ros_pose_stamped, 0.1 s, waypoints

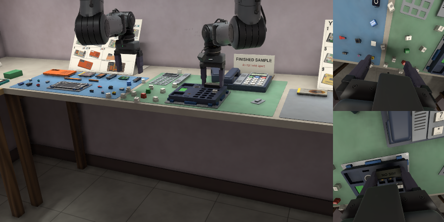R 350 -46 45, 1 1 -100, 0 -100 -1, 65. L 271 302 102, 0 0 -100, 0 -100 0, 94. Base. Camera -986 -480 494, 83 41 -38, 42 -91 -6
right_pose: {position: {x: 0.3501, y: -0.0461, z: 0.0448}, orientation: {x: -1.000, y: -0.002, z: -0.007, w: 0.003}}
right_gripper: {position: 0.0650}
left_pose: {position: {x: 0.2713, y: 0.3017, z: 0.1016}, orientation: {x: -1.000, y: 0.000, z: 0.000, w: 0.000}}
left_gripper: {position: 0.0940}
base: {forward: 0.0000, left: 0.0000, turn_left: 0.000}

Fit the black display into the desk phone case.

right_pose: {position: {x: 0.3502, y: -0.0461, z: 0.0398}, orientation: {x: -1.000, y: -0.002, z: -0.002, w: 0.002}}
right_gripper: {position: 0.0610}
left_pose: {position: {x: 0.2717, y: 0.3007, z: 0.1014}, orientation: {x: -1.000, y: 0.000, z: 0.000, w: 0.000}}
base: {forward: 0.0002, left: -0.0005, turn_left: 0.000}
